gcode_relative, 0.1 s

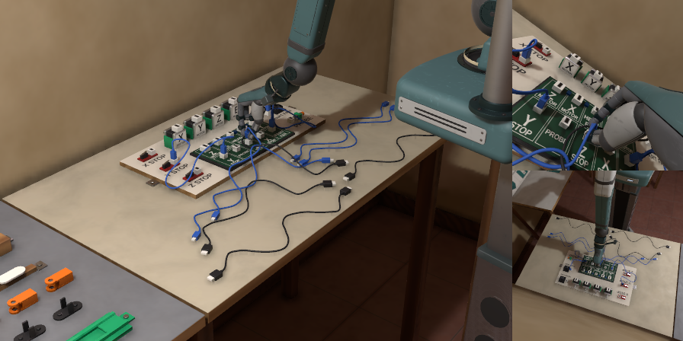R 619 135 55, 10 11 -99, 99 8 11, 1, tips 14 34 125, 17 56 126, 7 45 63. Base. Camera -654 1175 867, 67 -56 -49, -65 -76 -1

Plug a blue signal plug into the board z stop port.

G91 G1 X0.4 Y-1.7 Z-0.3 A-0.3 B1.2 C-0.2 S0.0
